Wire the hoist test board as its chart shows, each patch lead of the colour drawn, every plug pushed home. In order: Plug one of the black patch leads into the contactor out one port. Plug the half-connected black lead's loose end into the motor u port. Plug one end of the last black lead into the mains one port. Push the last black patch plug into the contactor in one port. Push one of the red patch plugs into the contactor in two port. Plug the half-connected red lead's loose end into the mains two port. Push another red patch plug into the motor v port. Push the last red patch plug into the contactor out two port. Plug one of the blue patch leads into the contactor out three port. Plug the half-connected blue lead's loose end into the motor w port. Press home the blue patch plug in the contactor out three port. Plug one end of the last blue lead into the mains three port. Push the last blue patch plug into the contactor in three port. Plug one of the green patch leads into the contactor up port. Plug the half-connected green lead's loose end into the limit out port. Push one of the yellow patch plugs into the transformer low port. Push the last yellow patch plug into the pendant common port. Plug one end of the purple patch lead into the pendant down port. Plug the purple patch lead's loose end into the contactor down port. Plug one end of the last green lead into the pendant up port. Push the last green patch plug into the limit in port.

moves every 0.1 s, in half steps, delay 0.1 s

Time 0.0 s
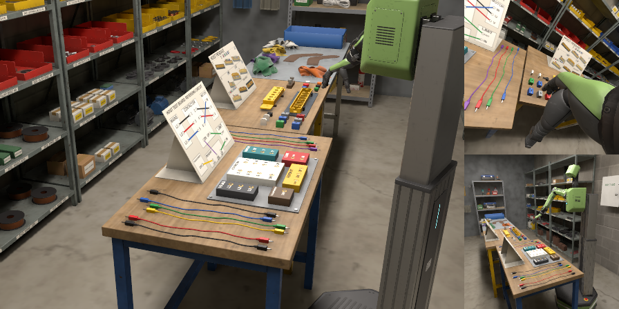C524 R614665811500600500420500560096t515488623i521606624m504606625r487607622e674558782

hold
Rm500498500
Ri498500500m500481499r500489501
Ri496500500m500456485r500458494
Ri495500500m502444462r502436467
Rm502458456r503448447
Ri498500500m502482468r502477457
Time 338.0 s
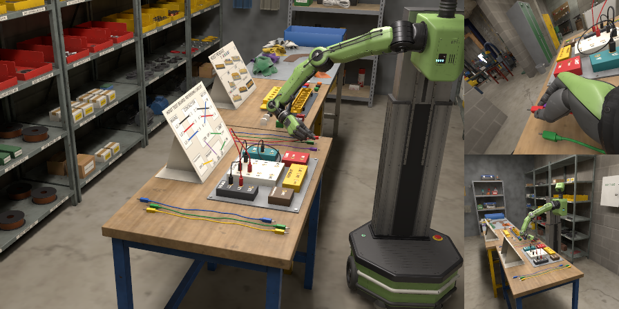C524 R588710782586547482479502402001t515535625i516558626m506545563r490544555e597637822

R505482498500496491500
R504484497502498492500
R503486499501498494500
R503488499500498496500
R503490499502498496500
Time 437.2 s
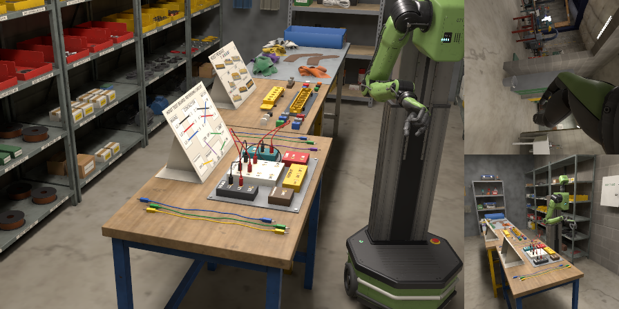C524 R660670689457562435564471429013t515527624i515567625m507544574r490540567e653662806

B500500500 E497499
E479495
E449487
E415479
E391472
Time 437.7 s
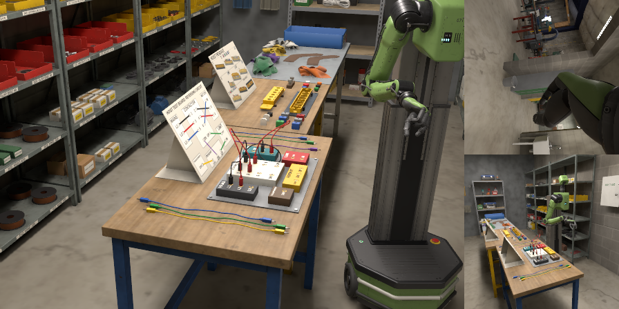C524 R660670689457562435564471429013t515527624i515567625m507544574r490540567e653662806

E384471
E396474
E426482
hold
hold
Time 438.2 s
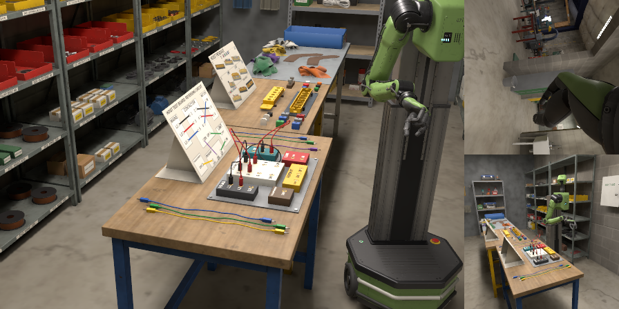C524 R660670689457562435564471429013t515527624i515567625m507544574r490540567e653662806

hold
hold
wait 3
R500506500
R500518500e500518500
R500536500e500536500
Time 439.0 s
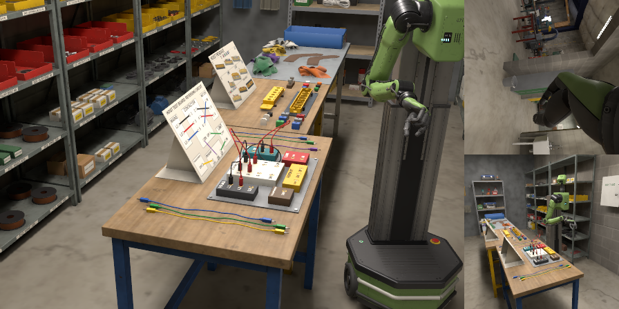C524 R660670689457562435564471429013t515527624i515567625m507544574r490540567e653663806

R500548500e502546501
R500552500e501544503
R500548500e501544503
R500544500e500542500
R500536500e498542499
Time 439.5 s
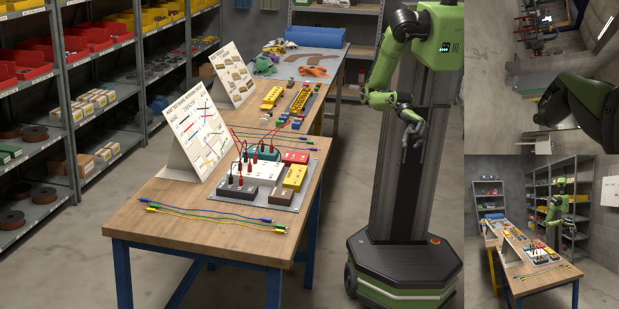C524 R660683689457562435564471429013t515527624i515567625m507544574r490540567e653675807

R500522500e498536496
hold
hold
hold
hold
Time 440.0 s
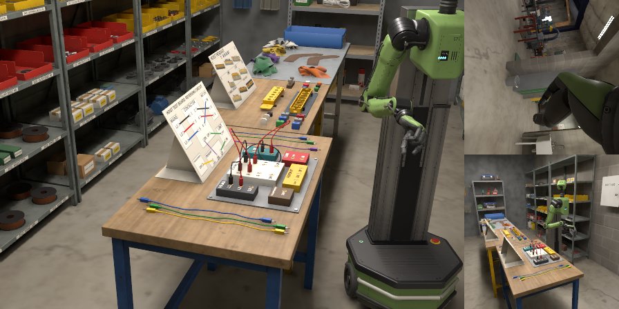C524 R660687688457562435564470429013t515527624i515567625m507544574r490540567e653679806

R499504502
R490516513501498498500
R481532526501496494500
R472546537502492488500
R468554544503490483500
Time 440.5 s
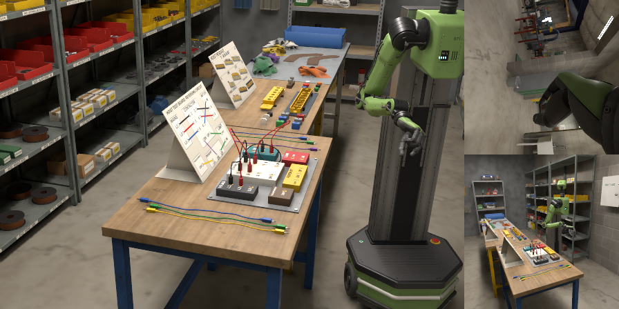C524 R658691692460564434565469430013t515527624i515567625m507544574r490540567e642674812

R468558548505486480500
R467558550504484477500
R466554547505482475500
R465548545508482474500
R462540543510482474500
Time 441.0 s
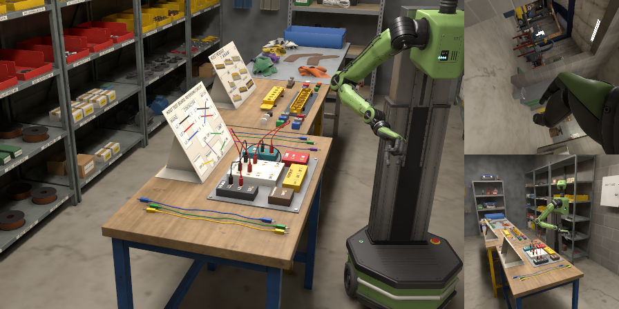C524 R650706705483572433567458438013t515527624i515567625m507544574r490540567e615656816

R460534542510484474500
R456528542510484474500
R451524541510484474500
R446516538510484474500
R442510538513484473500
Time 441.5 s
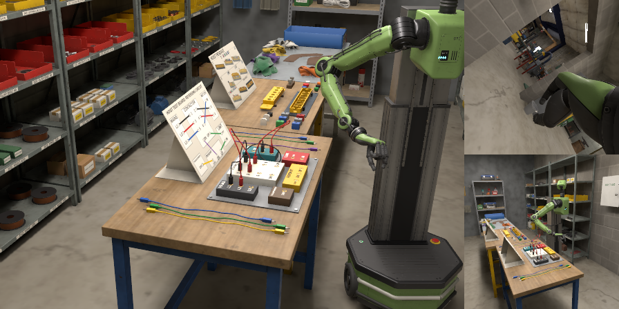C524 R639714716512579440564448444013t515527624i515567625m507544574r490540567e600642811

R439504539515484474500
R434500543518486476500
R427496548520488477500
R422494552522490478500
R417492557523492481500
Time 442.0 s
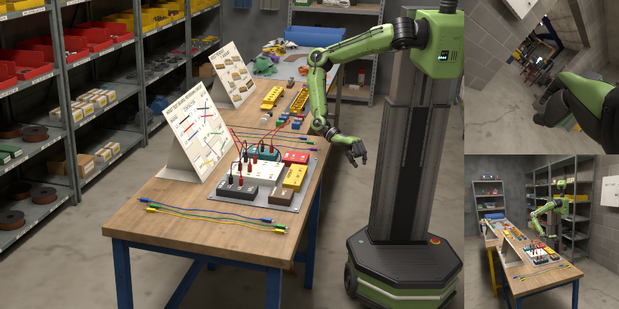C524 R622715728537582456559442443013t515527624i515567625m507544574r490540567e592632803

R415488560523494483500
R415486564525498484500
R416486567524500486500
R419486569524504491500
R423486571523506492500
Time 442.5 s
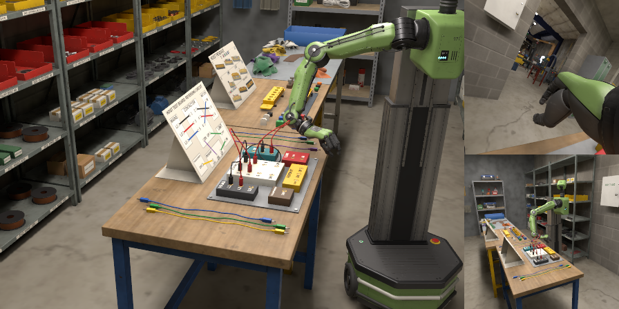C524 R600712745551583475552447433013t515527624i515567625m507544574r490540567e589626799

R429486577522510494500
R433488582523512497500
R438488585521514500500
R442488586520516502500
R446486591520516502500
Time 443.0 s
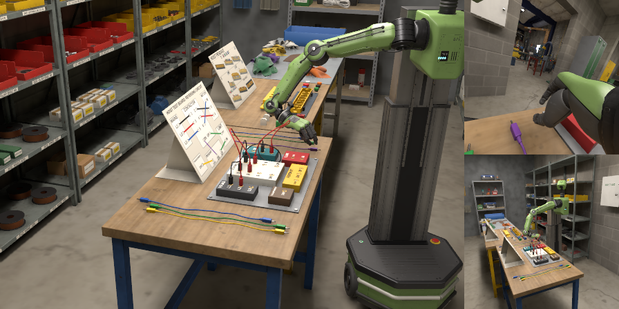C524 R582708767551585486543460419013t515527624i515567625m507544574r490540567e589625802

R450486591522518501500
R458486591523520499500
R462484587522522498500
R471486580522524498500
R478490571521526496500
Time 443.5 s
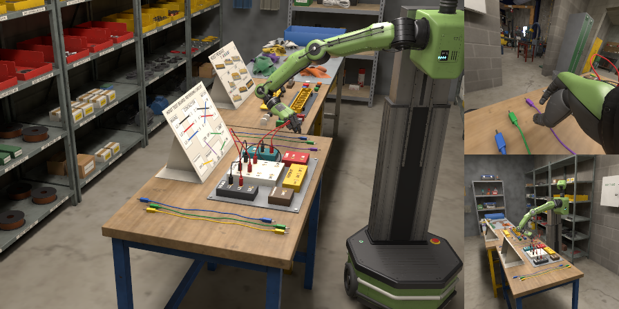C524 R570704791549587493526478406013t515527624i515567625m507544574r490540566e592626808

R485494558519526495500
R490498550517526494500
R495504541518526492500
R497510533517528491500
R500514525515528490500
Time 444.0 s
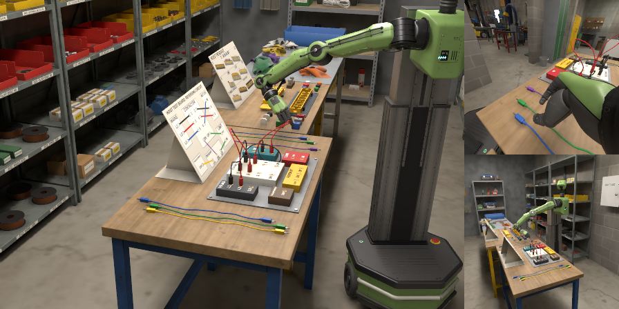C524 R567704805553585496502494400013t515527624i515567625m507544574r490540566e595629813

R502518517513528489500
R503520511512524491500
R503518506509520492500
R503516502506514494500
R504512500503510495500
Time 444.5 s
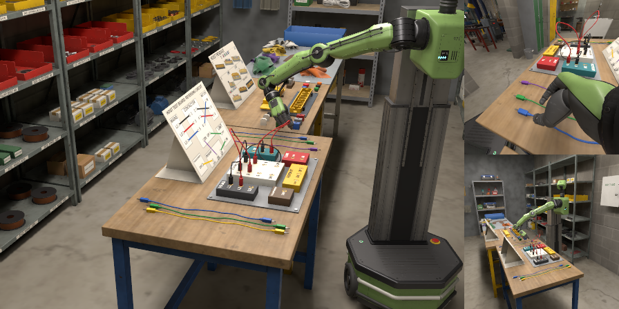C524 R568708808559581492480505402013t515527624i515567625m507544574r490540566e597632815

R503508499501506498500
R500502500
hold
hold
hold
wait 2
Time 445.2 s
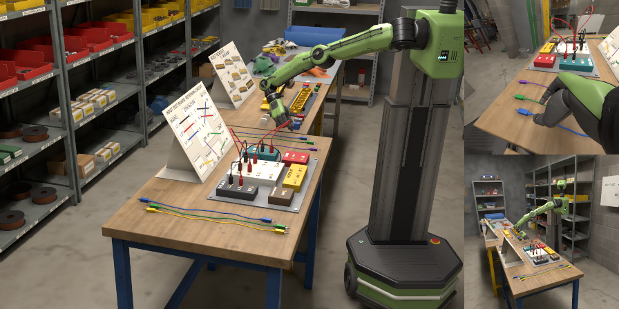C524 R568709808559580490476506403013t515527624i515567625m507544574r490540566e598632816

R500498500
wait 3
R504502500
R506504501498502499500
R509506500
R510508499498502496500
R511508497498502496500
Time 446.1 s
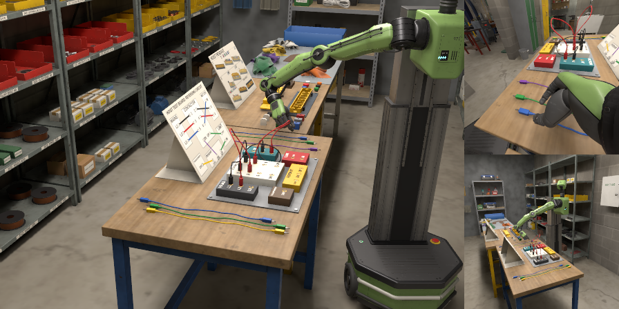C524 R569710808560579489475505403013t515527624i515567625m507544574r490540566e599634816

R512508495498502496500
R514508496497502498500
R515510497497502498500
R516510495497502498500
R515510495498502496500
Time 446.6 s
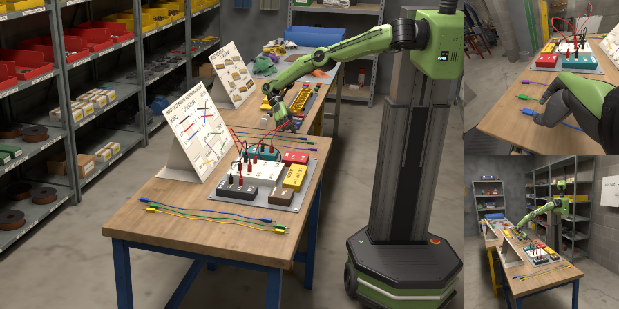C524 R573713807562577486474503404013t515527624i515567625m507544574r490540566e600636817

R515508495498504496500
R516508495497502498500
R516508495497502498500
R514508496498502496500
R512506495498502496500
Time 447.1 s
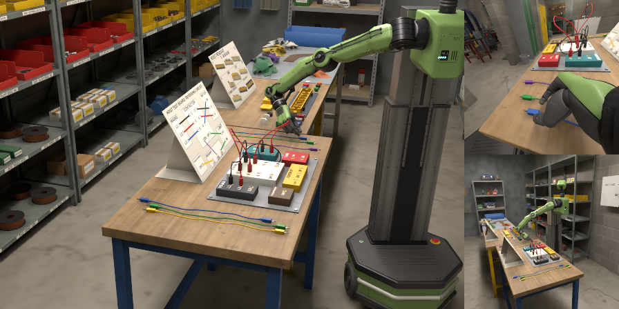C524 R577715806564575482472501404013t515527624i515567625m507544574r490540566e602637818

R512506495497500498500
R511506497497500498500
R510506499
R507508499
R505508498
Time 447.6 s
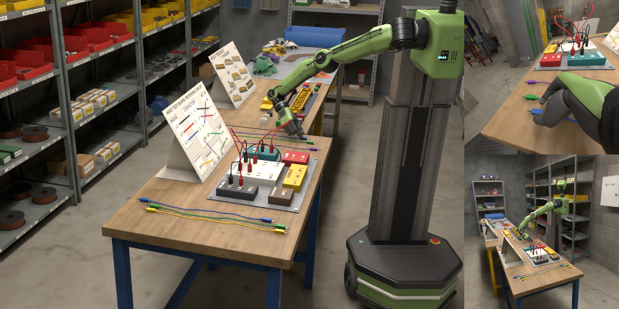C524 R579717805565573480471500404013t515527624i515567625m507544574r490540566e603638819

R503508499502500501500
R503508499501500503500
R502508501501500503500
R500506500501500503500
R500506500
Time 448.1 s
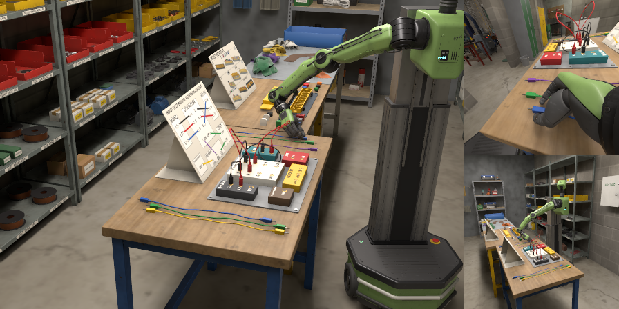C524 R580719805564574481471500404013t515527624i515567625m507544574r490540566e603638819

R500506500501500503500
R500504500
R500502500
R500504500
Rt499504500i500496500
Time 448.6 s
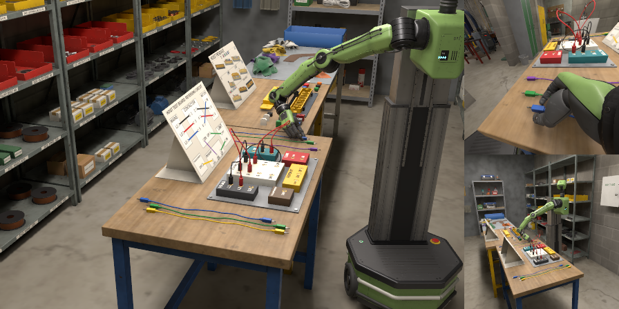C524 R580720805563575481471500404013t516527624i515567625m507544574r490540566e603638819

R501504498502500501500t499505500
Ri500495500
Rt499505500i500494500
Rt499505500i500494500
Rt499505500i500493500
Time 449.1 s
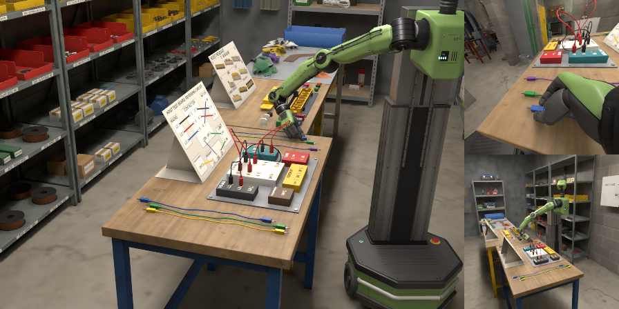C524 R580720804563575481472500404007t516532625i515564626m507544574r490540566e603638819

Rt499505499i501492499
Rt499505500i501491499
Rt500501500
R503504502t500509497i501487496r500500498
Rt501517493i503479491m500500497r500500497
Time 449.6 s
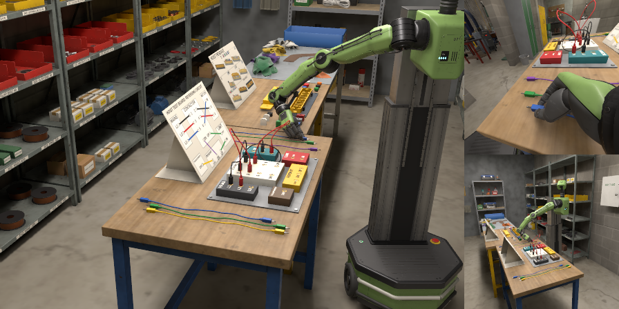C524 R580720804563575481472500404001t516536625i516561627m507544574r490540566e603638819

Rt501524490i504474488r500500497
R501504503500500500500t502523490m500500497r500500497
R502502501i504476490m500500497r500500497
R502498501499500497500m500500497r500500497
R502494501500500496500t501521491m500500497r500500497
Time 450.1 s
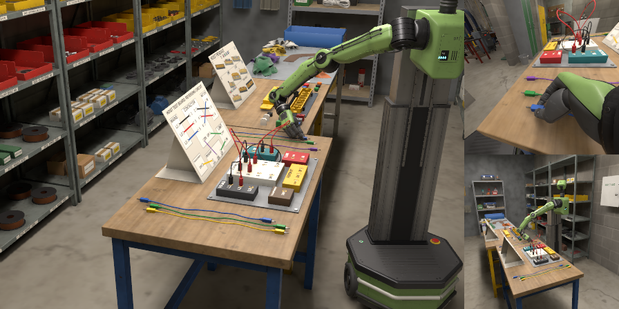C524 R580720804563575481471500404000t516537624i517559626m507544569r490541562e603638819

R500490500500500496500t502518493i503479491m500500497r500501497
R500486500498500495500t501512496i502485495m500500497
R500484500498500495500t501510497i501488496m500500497r500501497
R501484498498498495500m500500497
R501484498498496495500i502488496r500501498
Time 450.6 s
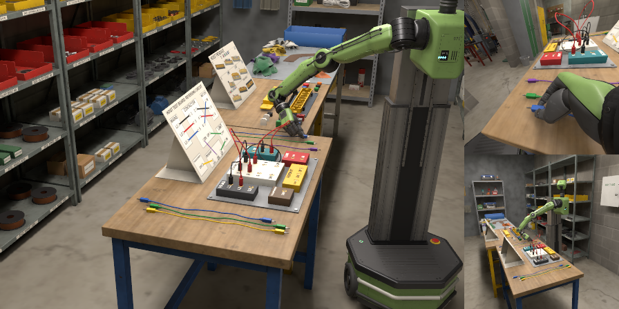C524 R580717805566572481471501404001t515536624i516559626m507544565r490542557e602637819

R501486498498496496500m500501498
R501486498498494496500
R501484498497492498500
R502484497497492498500
R504484498498492499500
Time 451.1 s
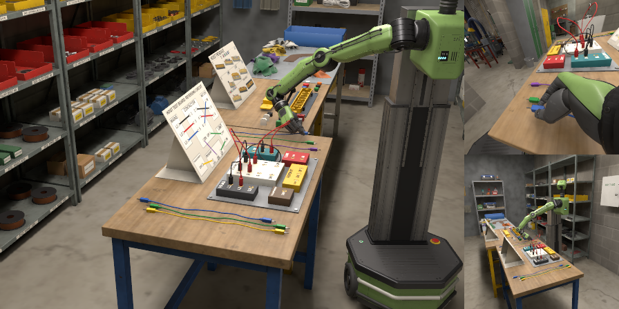C524 R580713804569570483477499403001t515536624i516559626m507545563r490543556e601636818

R505484498498492499500
R505484498496490500500
R506484497496490500500
R505484496497488501500
R506484497496488502500
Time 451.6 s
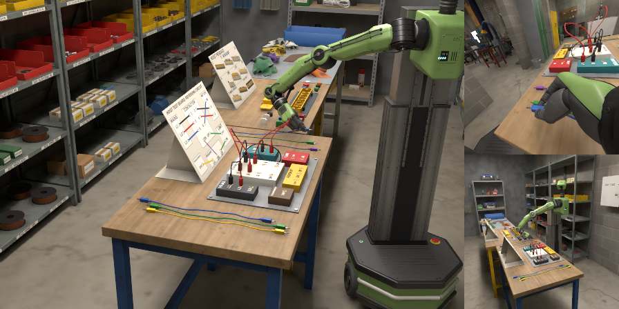C524 R581709804571569487485497401001t515536624i516559626m507545563r490543556e599632818

R506484497495486502500
R508486498495486502500
R505488498495488502500
R505490498497490501500
R506492497497492501500
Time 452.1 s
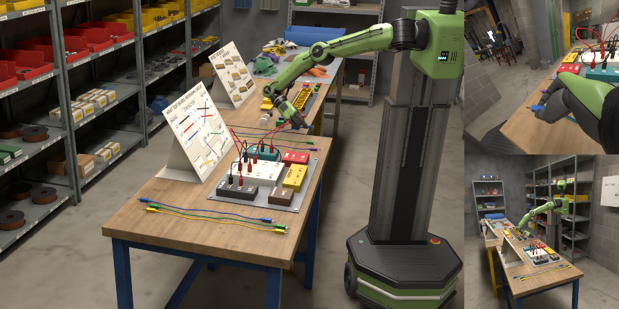C524 R582705803572569492497492400001t515536624i516559626m507545563r490543556e597629817

R505494498497494501500t502512496r500501500
hold
hold
hold
R516504493498502495500
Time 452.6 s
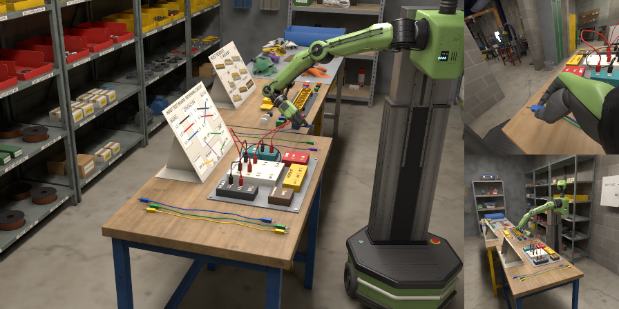C524 R583705803572570494501491400001t516536624i516559626m507545563r490543556e596628817

R534510485497502489500
R551514476494504483500
R561514470493504480500
R568514461492504477500
R571510455491502476500t502513496i502487496
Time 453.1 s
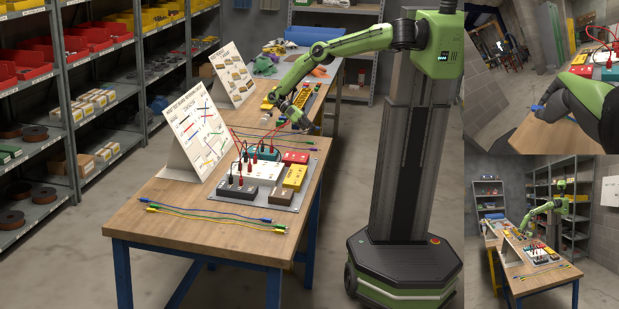C524 R595707798580559489497486401001t516536624i516559626m507545563r490543556e599630819

R572504451491502476500t502511496i501488496
R568500449490502478500t502513496i502487496
R563496446491500479500t502515495i502485494
R558492446492498482500t501512496i502487495
R552488445492496482500
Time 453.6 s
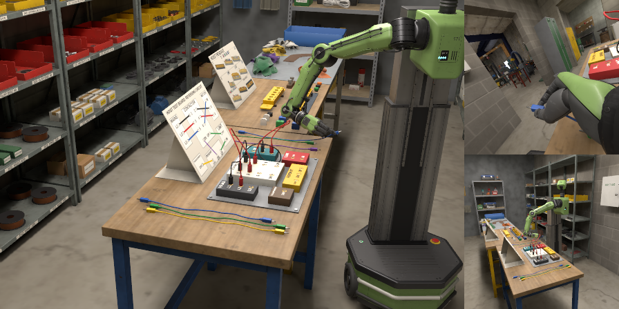C524 R613707784590540484492479402001t516536624i516559626m507545563r490543556e601632821

R546486443491496483500t501514495i502485495
R536484445494494487500t501511497i502488497
R529482445493492492500
R519482446494492494500i502488496
R512484447495490497500
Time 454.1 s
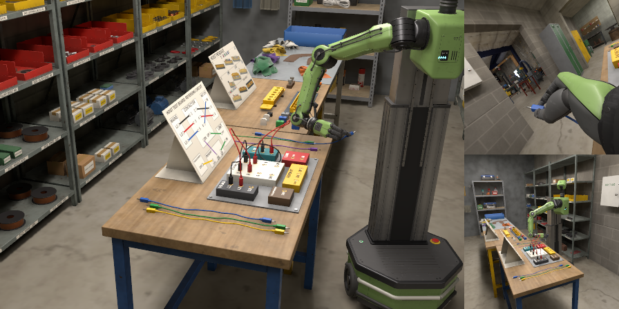C524 R623702769595528487495474404001t516536624i516559626m507545562r490543556e599634817

R501486450496490502500
R493488452499488506500
R484488452500488509500
R475490451498488512500
R467492453498490515500
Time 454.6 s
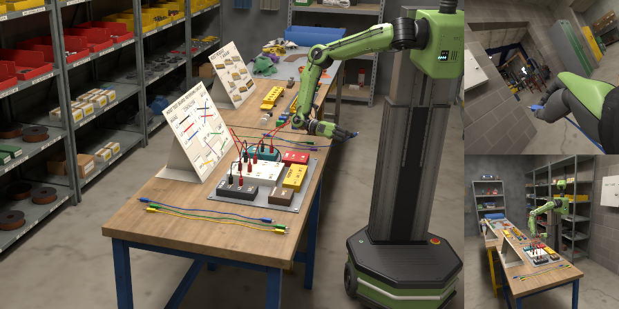C524 R622699757595532496506472404001t516536625i516559626m507545562r490543556e593630807

R462492453499490518500
R457490455500490521500
R454488455500490521500
R456488459498492520500
R462490465499494518500
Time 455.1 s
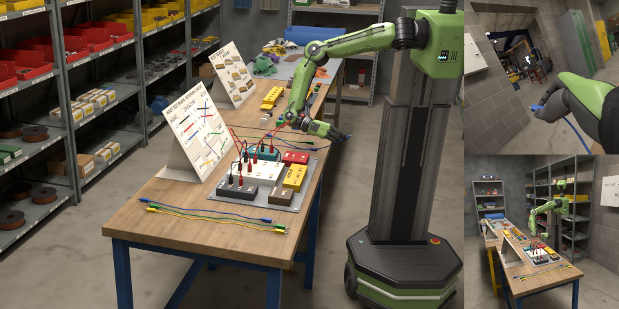C524 R611697745588548505520473406001t516536625i516559626m507545562r490543556e587624795

R471492474499496513500
R479494484500496509500
R489496491
hold
R500500500500500500500
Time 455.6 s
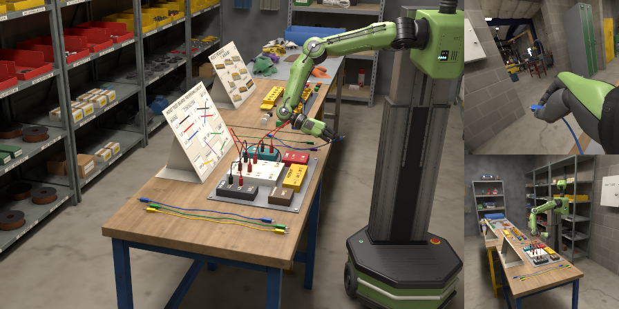C524 R604695740583556507525475407001t516536625i516559626m507545562r490543556e585621791

Rt500512496
hold
hold
R501504498
R501516498e500516500
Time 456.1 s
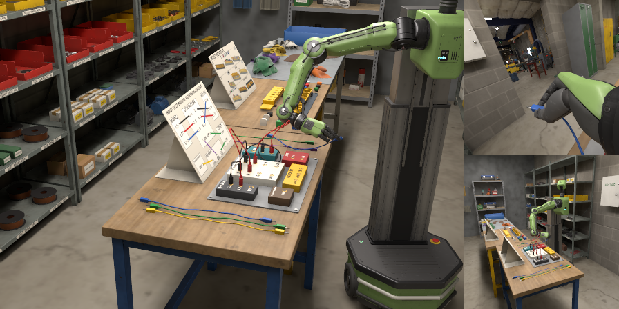C524 R604696740583556507525475407001t516536624i516559626m507545562r490543556e585621791

R500534500e500532500
R500548500e500544500
R500556500e501548503
R498558499e501548503
R498554499e501546503
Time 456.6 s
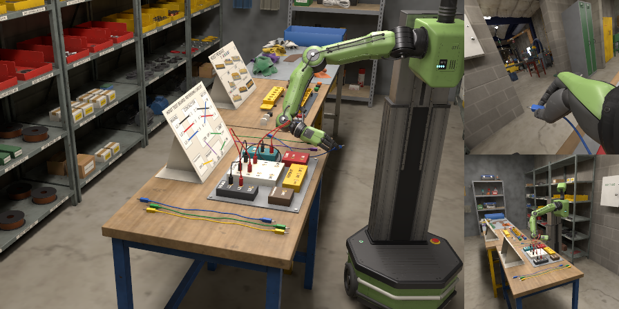C524 R605707740582556507525475406001t516536624i516559626m507545562r490543556e586632791

R498542499e499544497
R498526499e498532495
hold
hold
hold
